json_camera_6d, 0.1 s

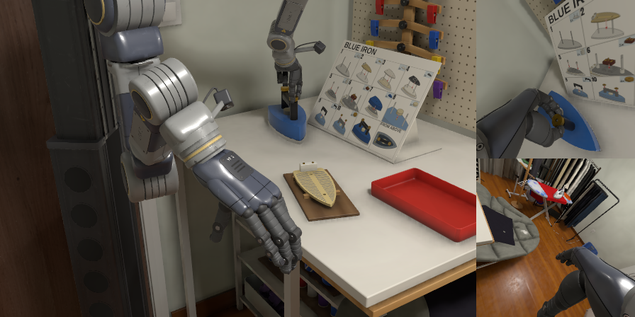R 21 116 727, 4 91 41, 87 16 -46, 96, tips 15 -12 123, 21 106 124, 4 106 125, -13 107 122, -28 104 102. L 168 -186 1619, 5 91 40, -26 40 -88, 17, tips 15 -30 124, 24 -62 125, 6 -63 125, -10 -41 58, -21 -40 52. Base. Camera 1441, -4 -91 -41
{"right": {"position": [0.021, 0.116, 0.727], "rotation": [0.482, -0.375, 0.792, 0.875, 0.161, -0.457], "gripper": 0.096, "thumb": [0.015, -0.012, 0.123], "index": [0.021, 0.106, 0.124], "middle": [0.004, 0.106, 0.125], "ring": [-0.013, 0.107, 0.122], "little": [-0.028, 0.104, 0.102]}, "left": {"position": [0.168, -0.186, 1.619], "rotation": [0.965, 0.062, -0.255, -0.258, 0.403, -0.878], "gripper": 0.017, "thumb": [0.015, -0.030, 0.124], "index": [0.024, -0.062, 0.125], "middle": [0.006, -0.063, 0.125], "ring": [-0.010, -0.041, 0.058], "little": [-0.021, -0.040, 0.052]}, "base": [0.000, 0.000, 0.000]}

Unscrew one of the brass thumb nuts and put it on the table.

{"right": {"position": [0.021, 0.116, 0.727], "rotation": [0.483, -0.374, 0.792, 0.875, 0.161, -0.457], "gripper": 0.096, "thumb": [0.015, -0.012, 0.123], "index": [0.021, 0.106, 0.124], "middle": [0.004, 0.106, 0.125], "ring": [-0.013, 0.107, 0.122], "little": [-0.028, 0.104, 0.102]}, "left": {"position": [0.168, -0.187, 1.620], "rotation": [0.984, -0.104, 0.145, 0.175, 0.396, -0.901], "gripper": 0.003, "thumb": [0.017, -0.048, 0.118], "index": [0.022, -0.053, 0.122], "middle": [0.005, -0.052, 0.120], "ring": [-0.010, -0.041, 0.057], "little": [-0.021, -0.040, 0.052]}, "base": [0.000, 0.000, 0.000]}
